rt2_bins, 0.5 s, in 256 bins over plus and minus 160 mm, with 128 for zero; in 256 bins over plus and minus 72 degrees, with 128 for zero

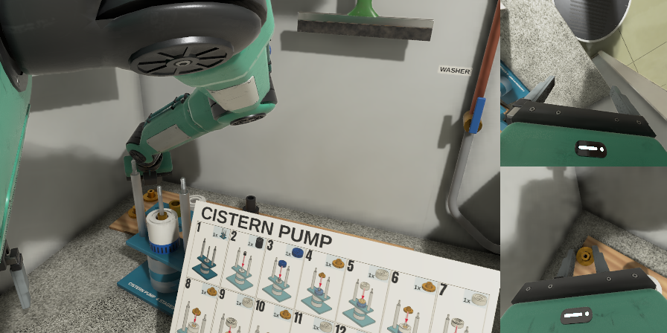R 804 -304 845, 58 -4 -82, -8 -100 0, 34. L 347 3 942, 0 0 -100, 0 100 0, 110. Base. Camera -203 -198 1402, 83 -32 -46, -36 -93 0

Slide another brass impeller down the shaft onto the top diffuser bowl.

0 126 128 113 127 129 128 176 128 128 128 128 128 128 0 128 128 128
